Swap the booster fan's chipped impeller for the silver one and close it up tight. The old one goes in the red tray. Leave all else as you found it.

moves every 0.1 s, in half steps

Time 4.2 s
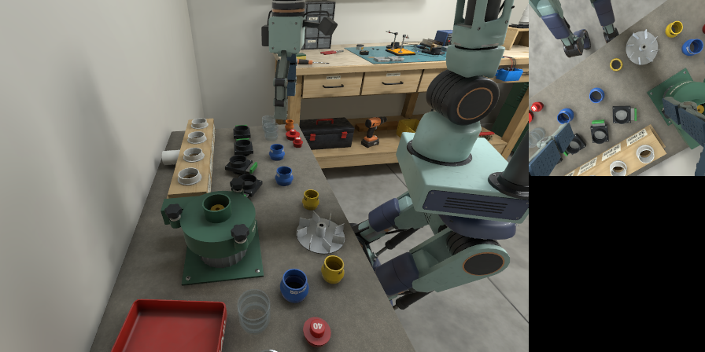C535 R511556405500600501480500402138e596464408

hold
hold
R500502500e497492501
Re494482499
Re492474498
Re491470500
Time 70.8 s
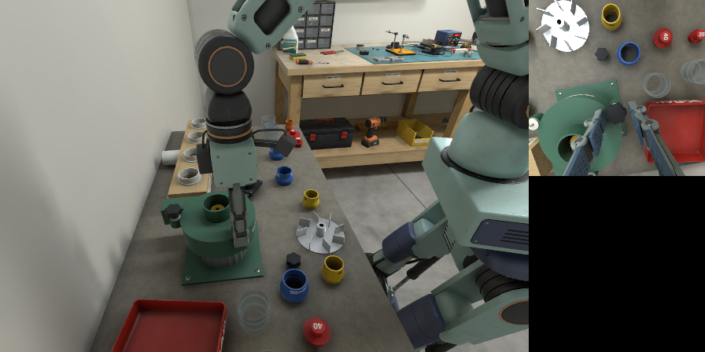C535 R487587341500600500510500401040e555465361

R500500500501606498500
R500500500500604500500
R500500500502606501500
R500500500501606498500
R500500500501606498500
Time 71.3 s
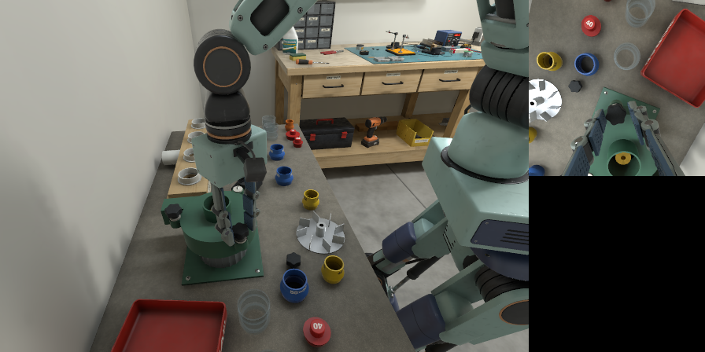C535 R487587341500600500421500438040e556465353

R499500502500606500500
R500500500500606500500
R500500500501606498500
R500500500503608499500
R500500500502608501500
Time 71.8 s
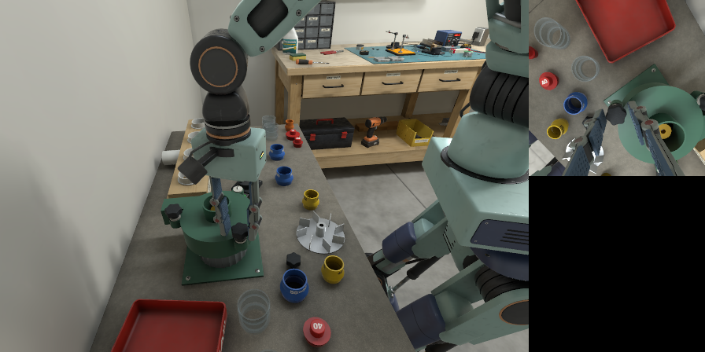C535 R487587341500600500406500535040e558466345

R500500500500606500500
R500500500500606500500
R500500500501606498500
R501500498501606498500
R500500500500582500500
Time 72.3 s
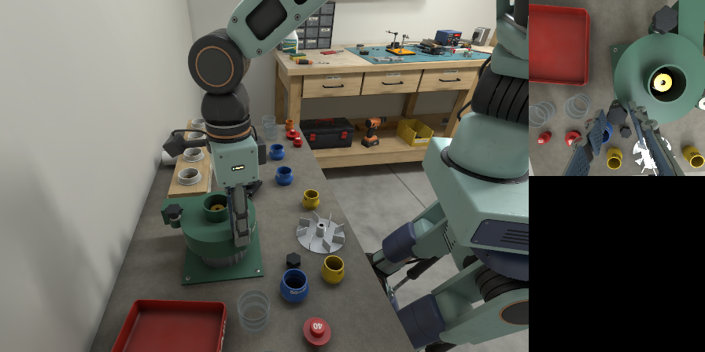C535 R487587341500600500477500597040e559468337

R500500500502540501500
hold
R500500500500500500500
hold
R500500500500500500460
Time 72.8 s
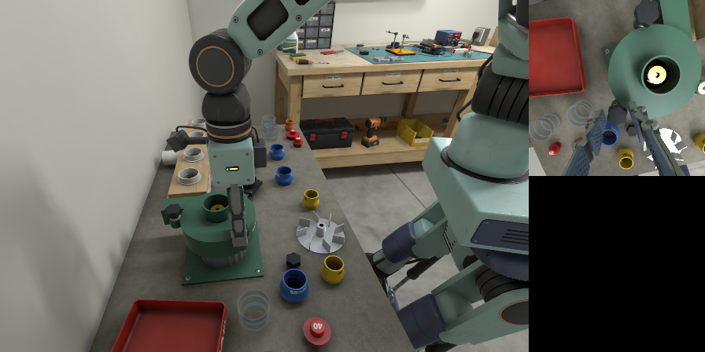C535 R487587341500600500487500599040e560468335

hold
hold
hold
R500500500
hold
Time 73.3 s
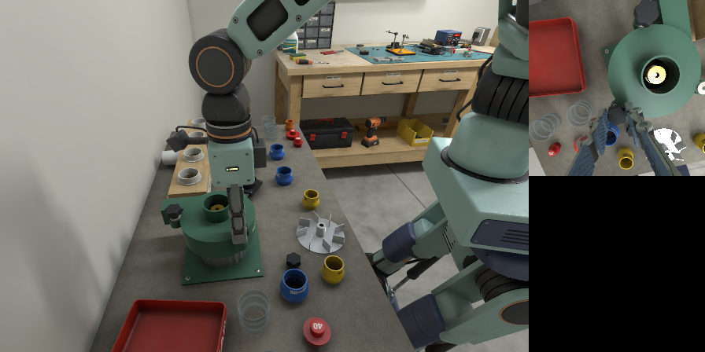C535 R487587341500600500487500599029e560469335

R500500500500474500500
R500500500500432500500
R500500500500404500500
R500500500500396500500
R500500500500392500500
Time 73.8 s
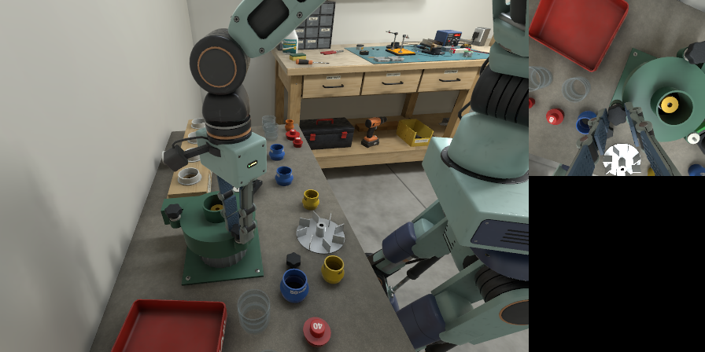C535 R487587341500600500424500564029e559467341

R499500502498392499500
R499500502497394501500
R499500502499394502500
R499500502500394500500
R499500502500392500500
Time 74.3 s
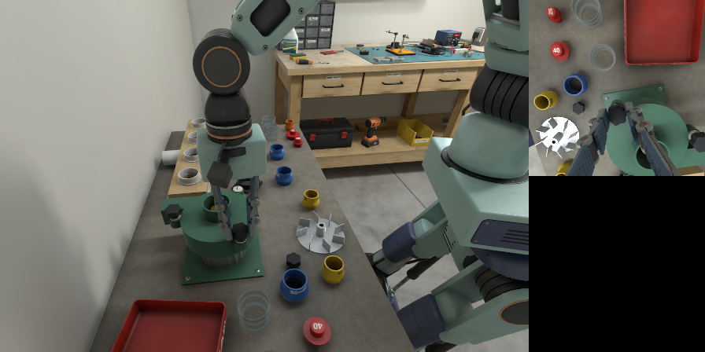C535 R487587341500600500405500469029e557465349

R497500501499392502500
R497500501497394501500
R497500501497394501500
R497500501499392502500
R496500500499394502500
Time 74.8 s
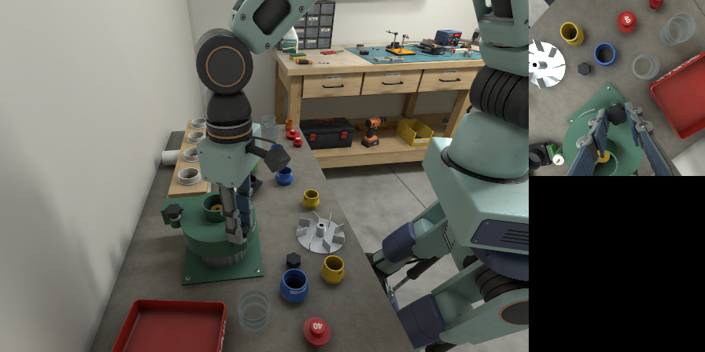C535 R487587341500600501476501403029e556465357

R496500500497394501500
R496500500497394501500
R496500498497394501500
R496500498497392501500
R496500498497392501500
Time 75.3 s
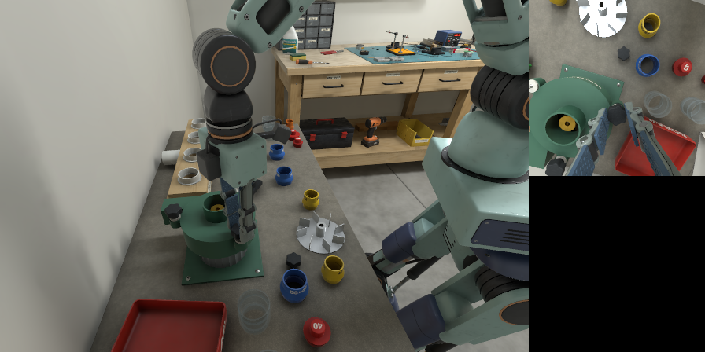C535 R487587341500600501570501428029e554465364

R496500498496394500500
R496500498496392500500
R497500496498394499500
R497500496498394499500
R497500496498394499500
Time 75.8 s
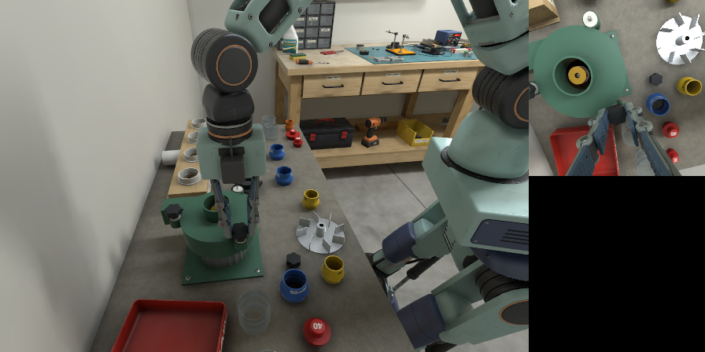C535 R487587341500600501598500521029e552467372

R499498497498394499500
R499498497498392499500
R499496497498392499500
R499496497498394499500
R501494498498394499500
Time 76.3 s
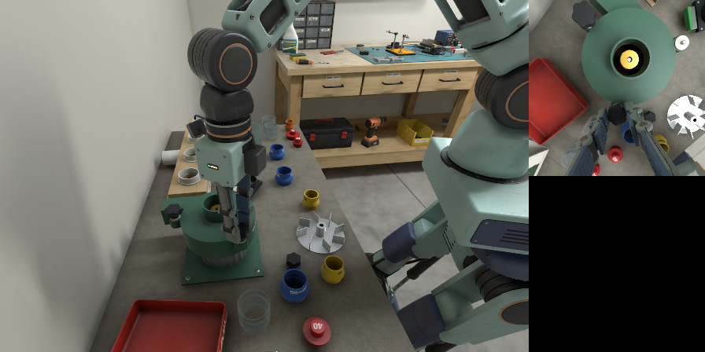C535 R487587341500600501543500590029e549470381

R501494498498394499500
R500500500500394500500
R499500502499418502500
R502500501500460500500
R500500500500490500500
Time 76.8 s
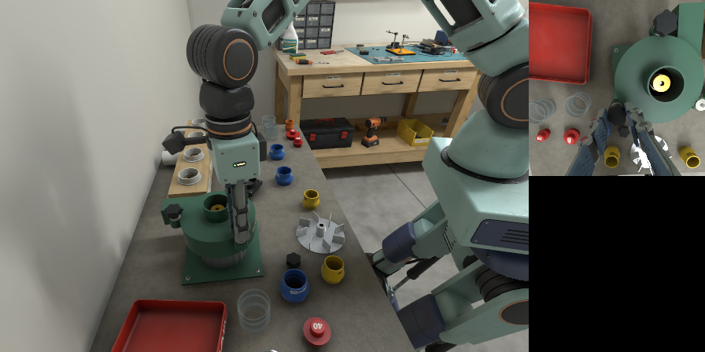C535 R487586341500600500466500594029e547473388

hold
hold
R499482497500518500500
R496466496500540500500
R489464495500566500500
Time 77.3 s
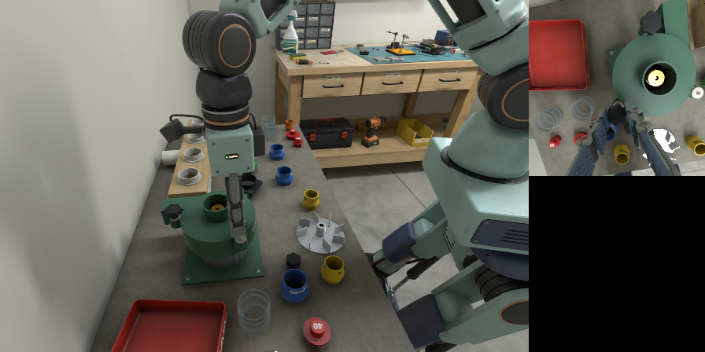C535 R486581340499600500486500599029e549471387

R484474492501590498500
R477480488501600498500
R474484485501600498500
R472488484500602500500
R472492484502602501500
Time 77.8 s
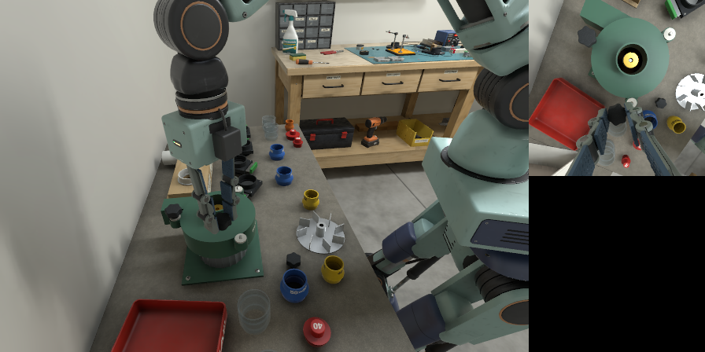C535 R479577337500600500573500569029e549470377

R470496485502600501500
R470500485500600500500
R471506486500602500500
R474512485500602500500
R478520487500602500500
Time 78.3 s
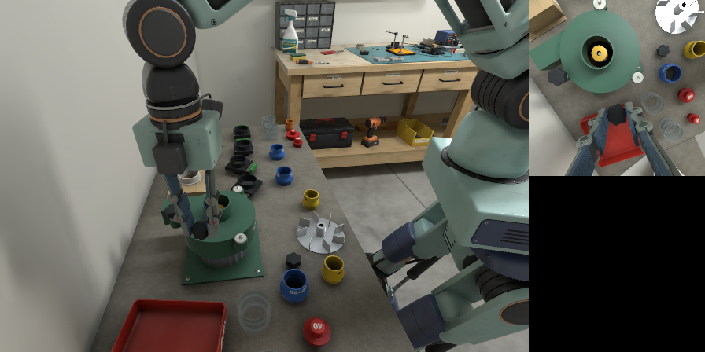C535 R472578333500600500598500479029e545473367

R482526491500602500500
R487530494502602501500
R491532496502602501500
R491532496500602500500
R493534496500602500500
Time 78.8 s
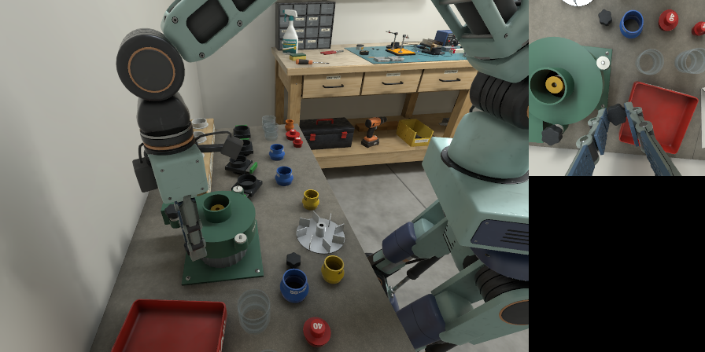C535 R468586331500600500538500407029e542476358

R495536497500604500500
R497534496500602500500
R496534498500602500500
R496534498500602500500
R496534498500600500500
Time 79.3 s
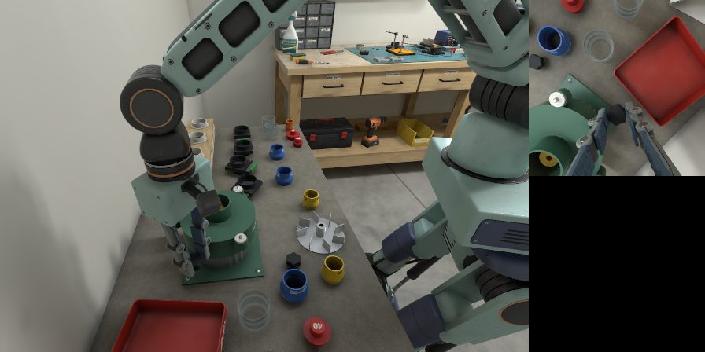C535 R467596330500600500445500416029e541481350

R498534499501602498500
R498534499500602500500
R498536499502598501500
R500548500502578501500
R498560499500554500500
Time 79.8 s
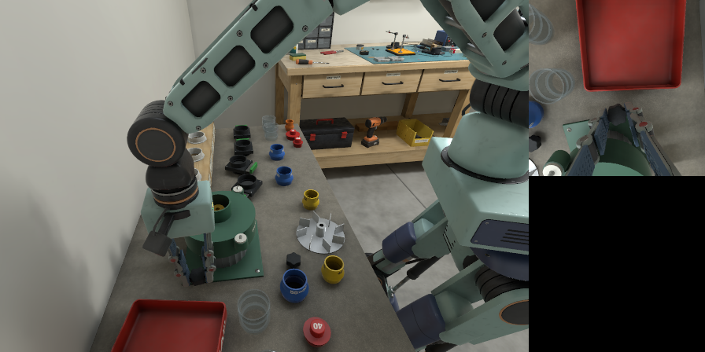C535 R467607330500600500401500486029e539487341

R498560499500528500500
R500550500
R503536499
R502522501
R500512500
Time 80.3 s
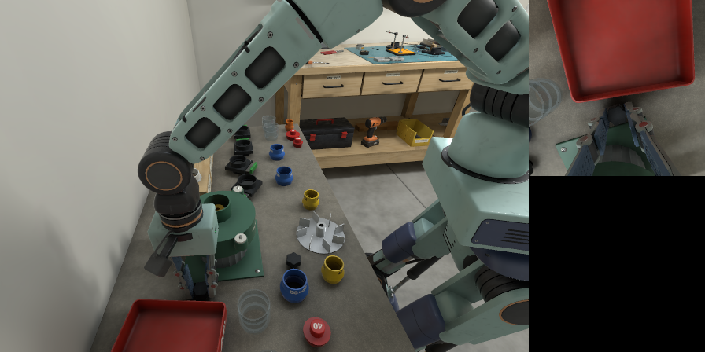C535 R467617330499600500400499493029e536493339

hold
hold
R500512500498500499515
hold
R500512500500500500500
hold
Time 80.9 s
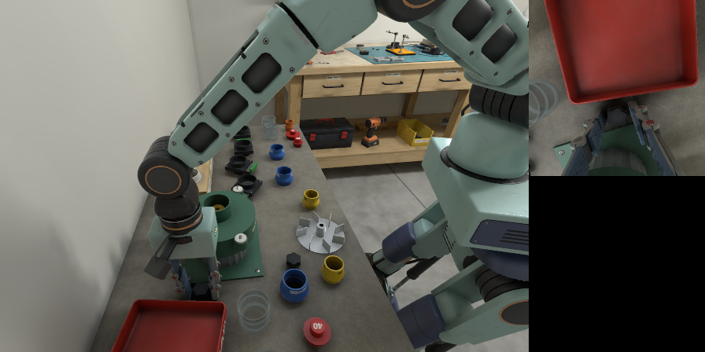C535 R467618330500600500400500494042e535494339

hold
hold
R500488500
R500466500
R500442500500508500500
